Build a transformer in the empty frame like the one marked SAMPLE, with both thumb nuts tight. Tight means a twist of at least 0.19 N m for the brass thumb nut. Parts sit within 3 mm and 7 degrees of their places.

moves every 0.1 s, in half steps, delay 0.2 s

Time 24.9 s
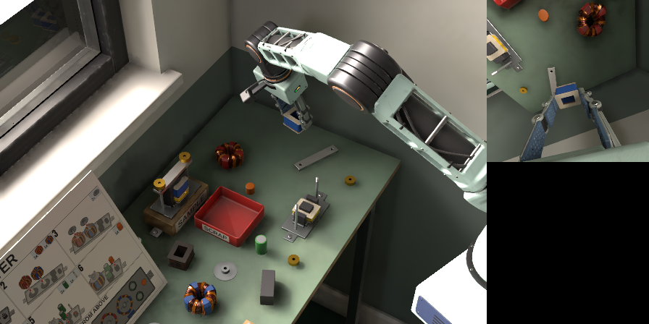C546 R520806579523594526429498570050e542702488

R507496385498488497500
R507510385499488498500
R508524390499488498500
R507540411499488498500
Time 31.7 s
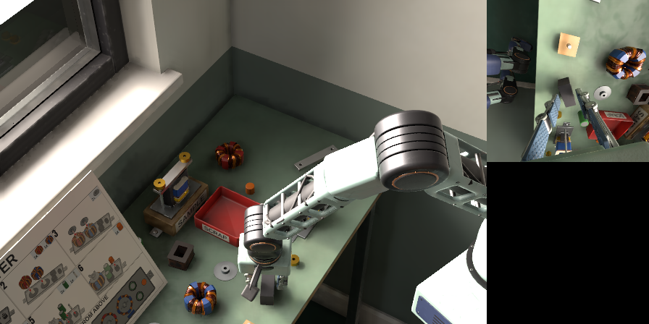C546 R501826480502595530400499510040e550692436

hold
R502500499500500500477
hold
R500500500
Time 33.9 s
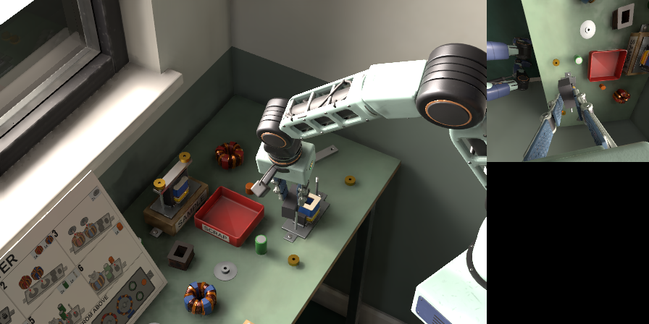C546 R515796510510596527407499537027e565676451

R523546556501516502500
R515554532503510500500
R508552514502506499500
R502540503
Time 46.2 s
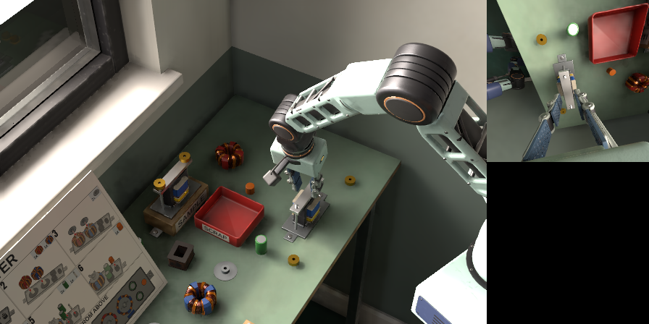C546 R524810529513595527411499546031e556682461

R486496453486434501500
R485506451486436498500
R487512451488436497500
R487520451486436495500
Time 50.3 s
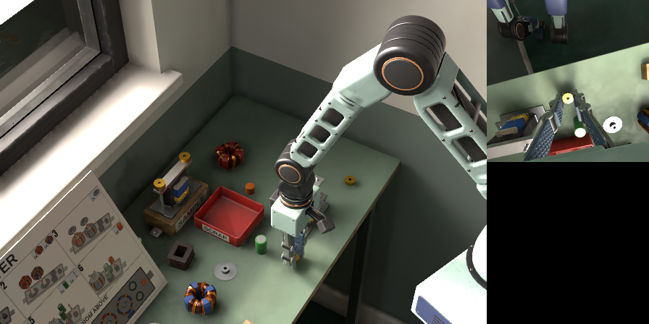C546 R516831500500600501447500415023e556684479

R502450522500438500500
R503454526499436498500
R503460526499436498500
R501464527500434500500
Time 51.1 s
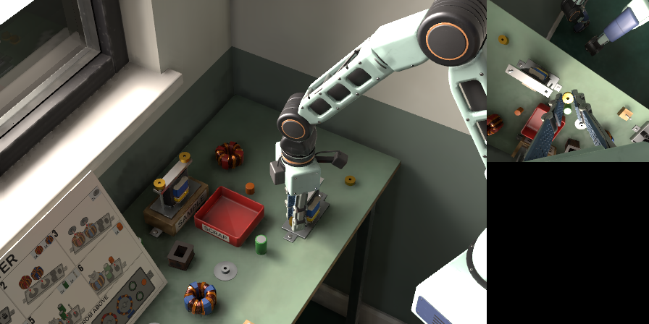C546 R517810509500600500533500406023e572676485

R503480526500436500500
R503484526500436500500
R503490526500438500500
R503500523500442500500
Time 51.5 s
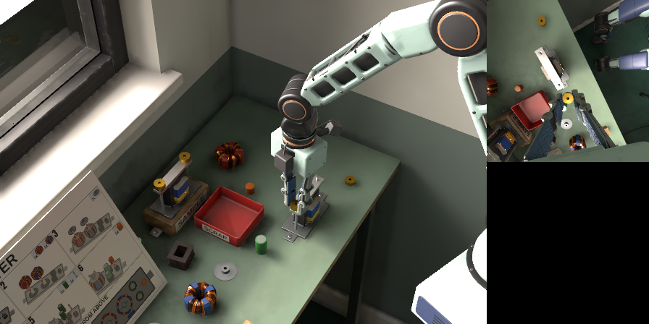C546 R518805514500600500570501428023e577675489

R503506520500444500500
R501514514501454502500
R500520510501466502500
R500522503500480500500
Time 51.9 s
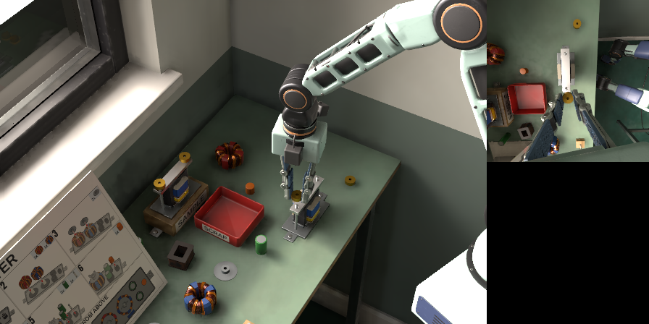C546 R519804520500600500596500472023e579676494

R498520501500490500500
R500512500
hold
hold
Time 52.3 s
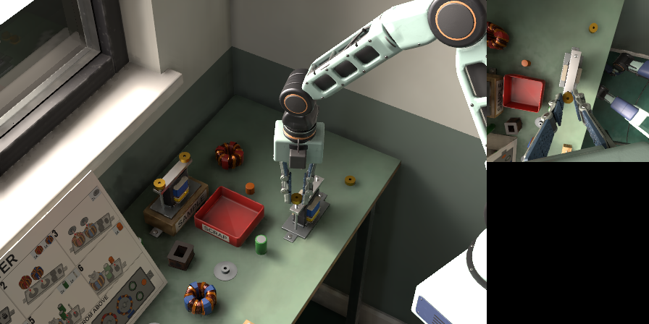C546 R518809522499600500599501490023e578678498

hold
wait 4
R500504500
R500506500
R500506500
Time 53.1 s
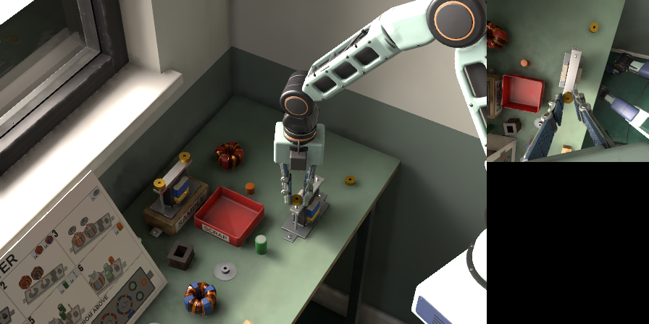C546 R519809522499600500599501490023e578679498

R500506500
R500506500
R501508502
R500500500
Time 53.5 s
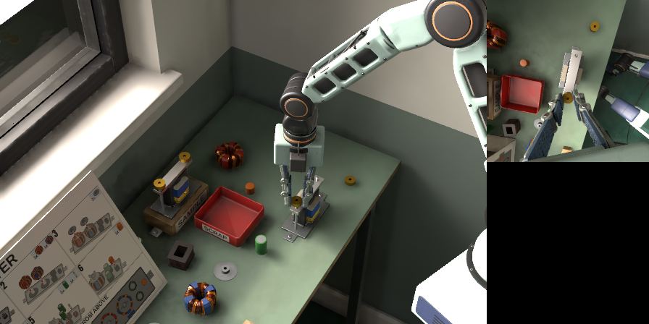C546 R518811522499600500599501490023e577679498

hold
hold
hold
hold
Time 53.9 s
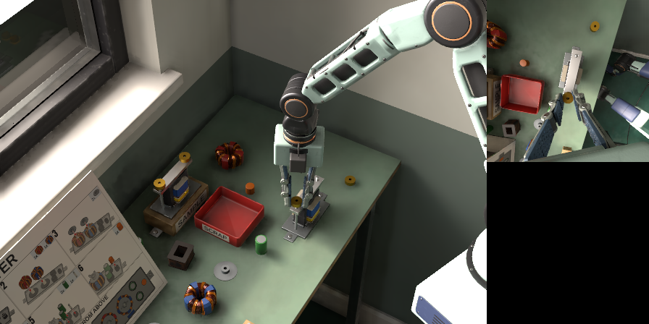C546 R518811522499600500599501490023e577679498

hold
hold
R501500502
R500502503
hold
R498500501502500499500
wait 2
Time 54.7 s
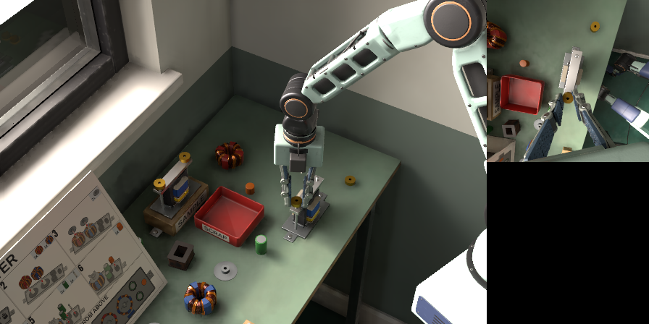C546 R518811522499600500599501490023e577679499

R500500500
R502502499
R500504500
R500504500
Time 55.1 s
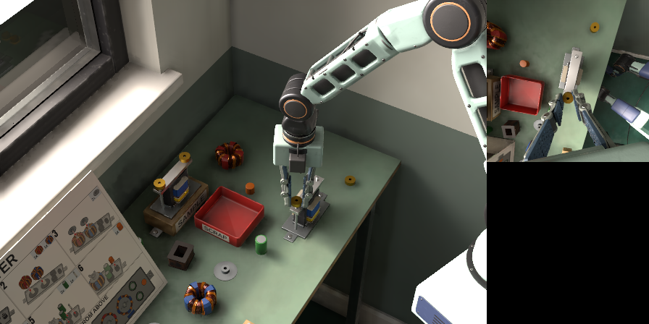C546 R518811522500600501599500490023e576679498

R500506500
R500506500
R500504500
hold
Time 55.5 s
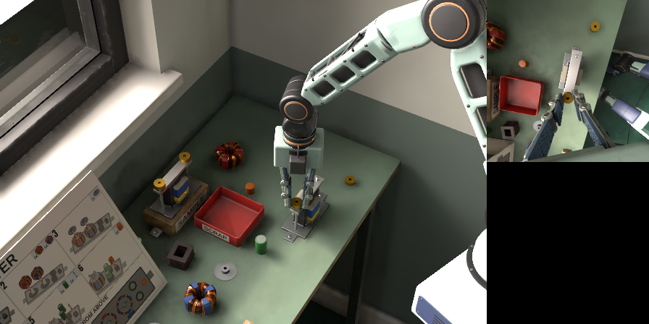C546 R519812522500600501599500490023e576680499

hold
R500502500500544500500
R500502500500588500500
R499502498500602500500
R499504498500604500500
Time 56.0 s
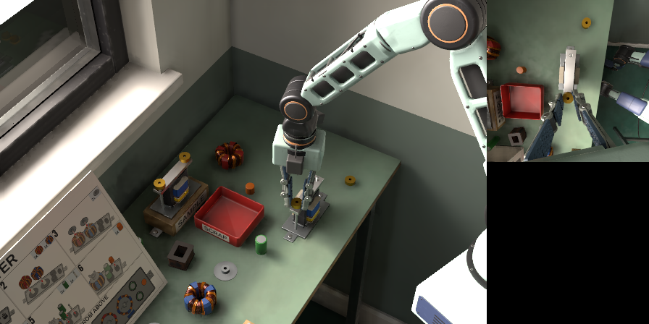C546 R519812522500600501594500467023e575680498

R499504498500602500500
R499504498500602500500
R499504498500602500500
R497504500500606500500
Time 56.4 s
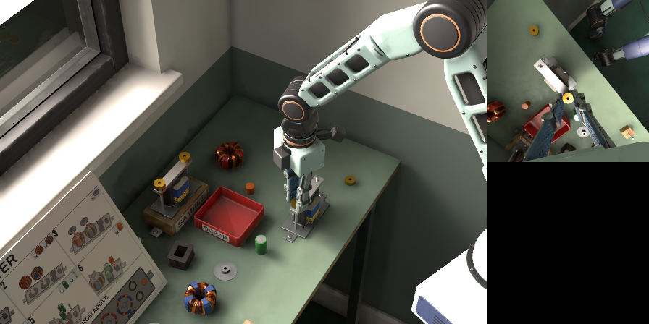C546 R519812522500600501544501410023e572679493

R497504500500606500500
R498504501501606502500
R498504501501604502500
R498504501500604500500
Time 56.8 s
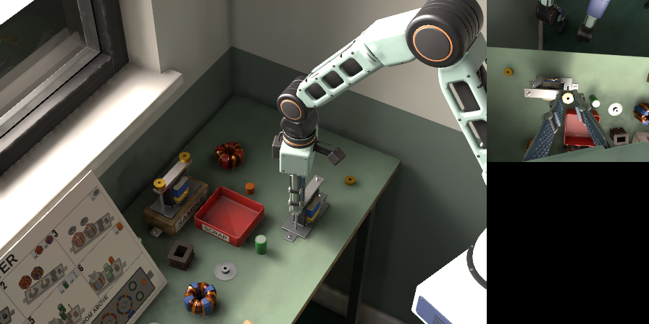C546 R519812521500600500466500406023e568679488

R498504501500606500500
R498504501501604502500
R500504503501604502500
R500504503500606500500
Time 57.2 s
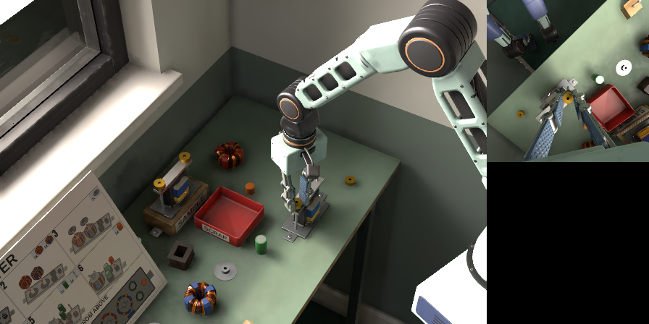C546 R519812521500600500409500458023e565679482

R500504503500604500500e477508470
R501504502500602500500
R501504502500602500500
R501504502500604500500
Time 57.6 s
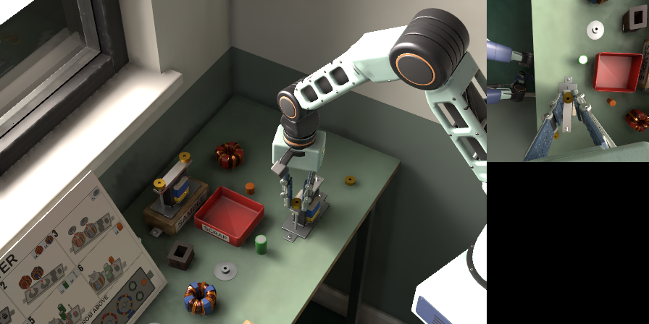C546 R518812521499600500406499535023e561680477

R501504502502604499500
R501504502502606499500
R502504503500606500500
R504504502500596500500
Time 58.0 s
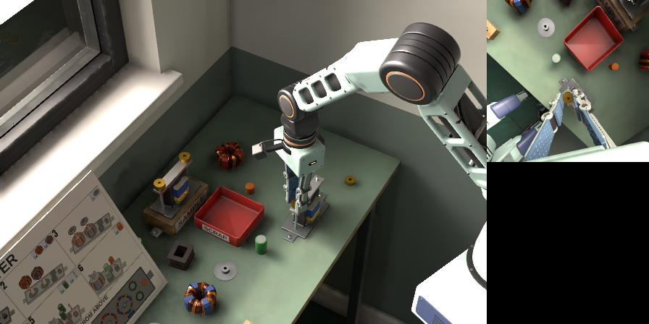C546 R518812521499600500450499587023e557682471

R503504500502560499500
R503504500502522499500
hold
hold
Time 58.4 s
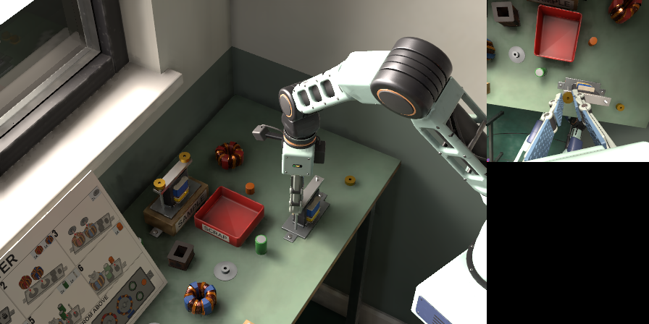C546 R518812522498600501514499599023e553684465

R500500500500500500500
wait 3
R501502502502486499514
R503504500500466497508
R503504500499436498500
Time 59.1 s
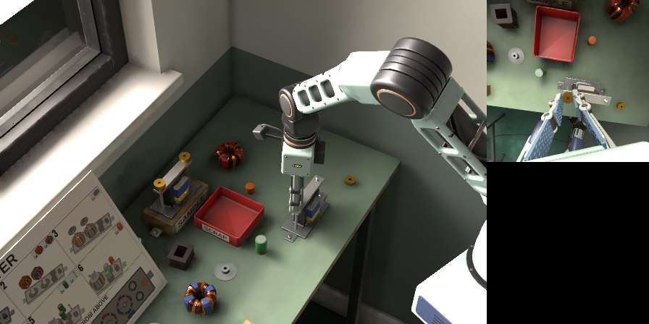C546 R518812522498600501514499599023e553684465

R500500500500408500500
R500498500500394500500
R500500500500392500500
R498500501500392500500
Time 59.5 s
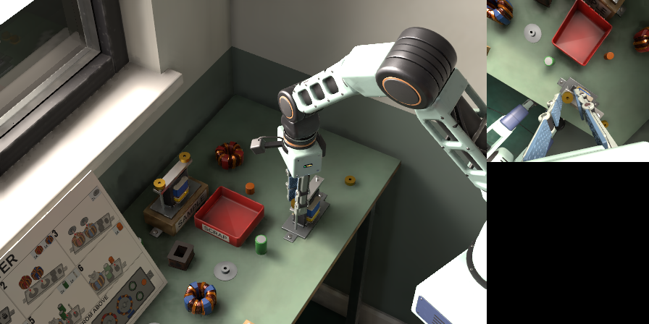C546 R518813522499600501461499592031e556683469

R500498500500394500500
R500498500500394500500
R500500500500396500500
R500500500500392500500
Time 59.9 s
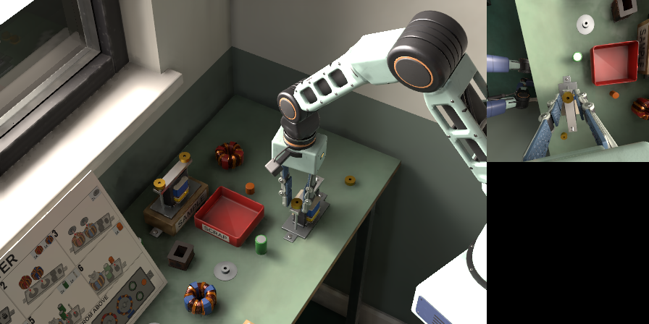C546 R518813522499600501406499533031e560680476

R500500500499394498500
R500500500499394498500
R500500500500396500500
R500498500500396500500
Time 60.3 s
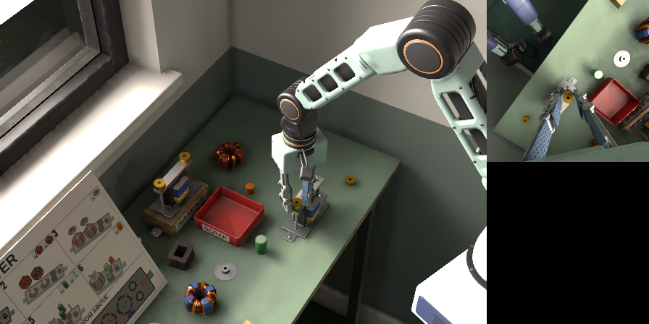C546 R519813522500600501412500453031e564679482

R500498500500392500500
R500500500500394500500
R500500500500392500500
R500500500500396500500e512500519
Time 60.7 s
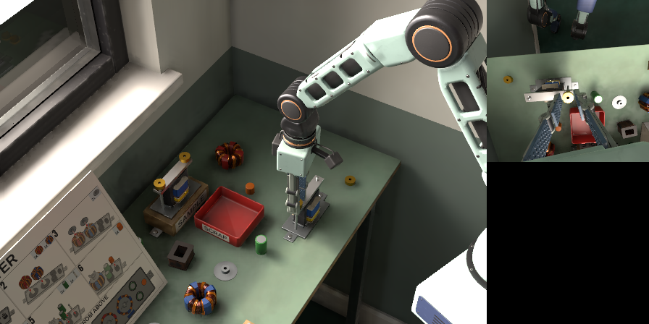C546 R518813522500600501463501407031e568679487

R500500500500396500500
R499500498500396500500
R500500500500394500500
R500500500500394500500
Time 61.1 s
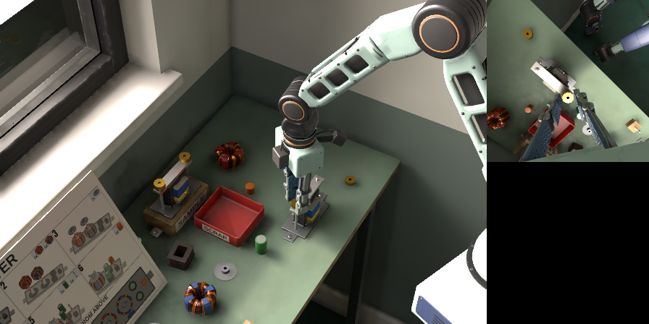C546 R518813522499600501542501409031e571679492

R500498500502392499500
R500498500502394499500
R500500500500394500500
R500500500500394500500
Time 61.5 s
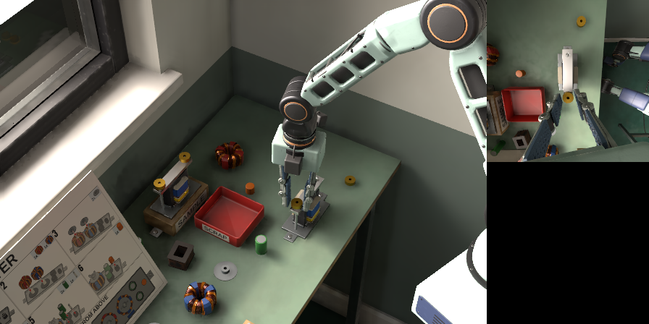C546 R518812522500600501598500479031e575679498

R500500500500400500482
R500500500500430500500
R500500500500468500500
R500500500500496500500
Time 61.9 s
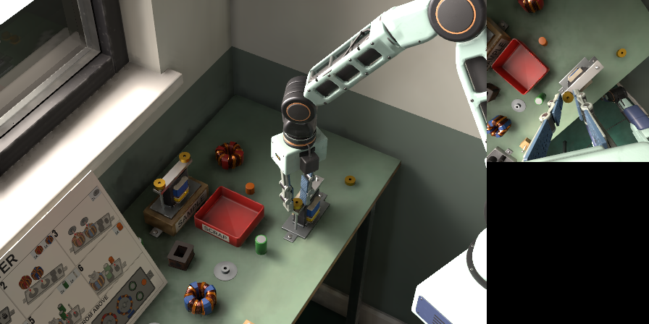C546 R519812522500600501585500552024e579681504

R500500500500518500500
R500500500500554500500
R500500500498586501500
R500500500498598501500
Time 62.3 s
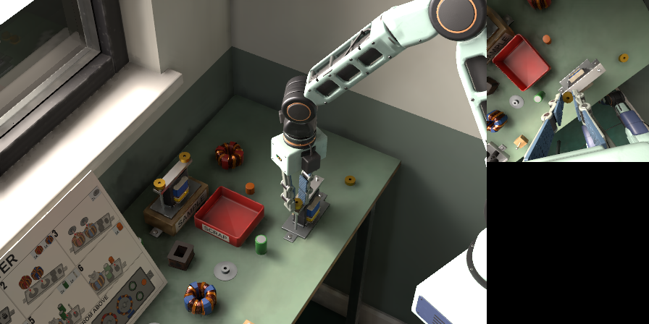C546 R519812522499600501587500549022e580681505

R499502498500600500500
R499502498500602500500
R499502498500600500500
R499502498500600500500
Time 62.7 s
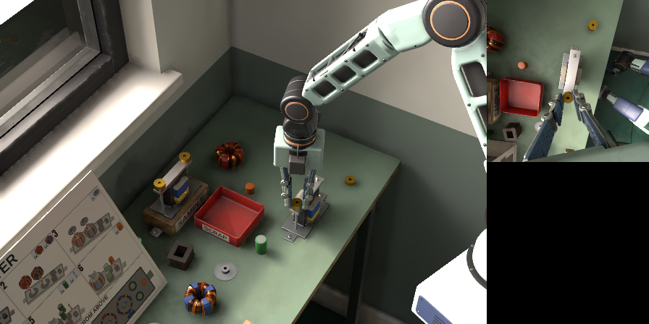C546 R519812522500600501597501476022e576680500

R499502498500602500500
R499502498500602500500e479498470
R499502498498602501500
R499502498498600501500
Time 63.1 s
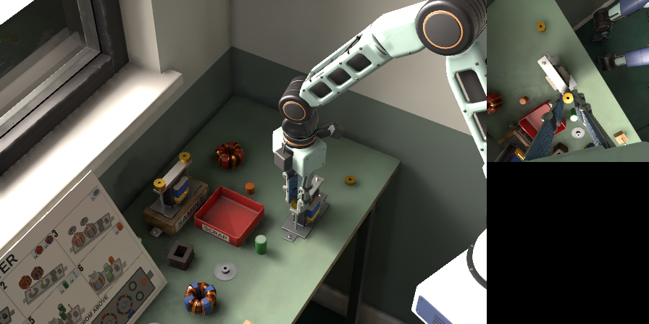C546 R519812522500600501553501415022e573679494

R497502500500602500500
R497502500500602500500
R498502501500600500500
R498502501500602500500
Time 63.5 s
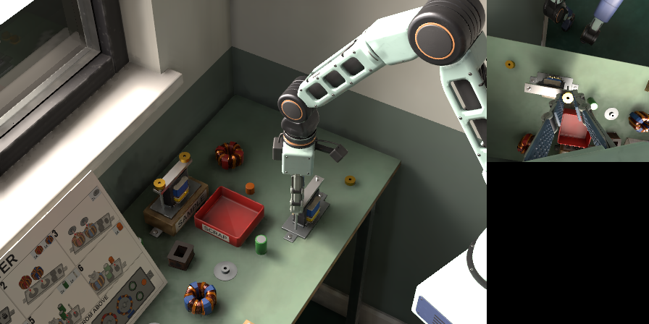C546 R519812522500600501479501402022e569679488

R498502501500602500500
R498502501501602502500
R498502501501600502500
R500502503500600500500
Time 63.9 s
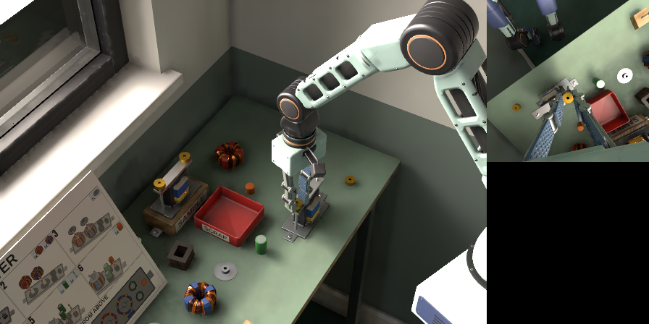C546 R519812521500600500416500445022e566679484

R500502503500600500500
R501502502501600502500
R501502502501602502500
R501504502500600500500
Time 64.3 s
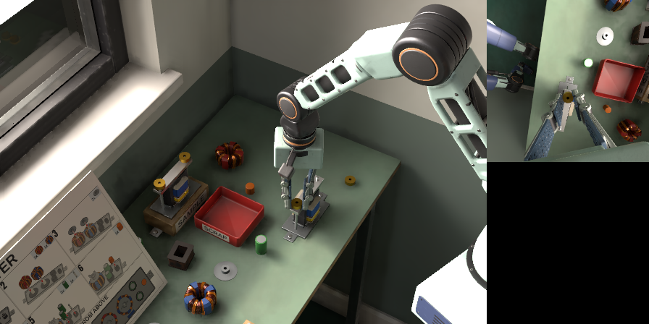C546 R518812521499600500402499519022e562680479

R501504502500596500500e477510470
R501502502500558500500
R501502502502520499500
hold
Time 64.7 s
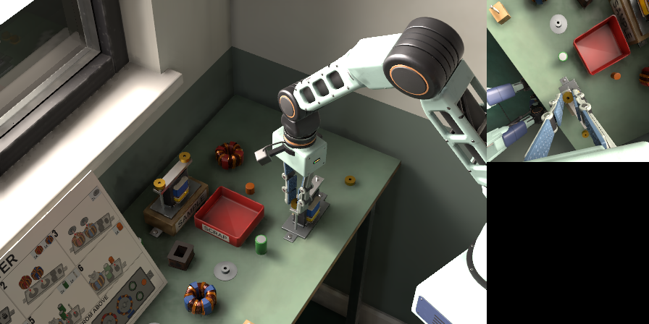C546 R518812521499600500434499575022e558681473

hold
R501502502500486500514
R501502502500466500508
R501502502500434500500
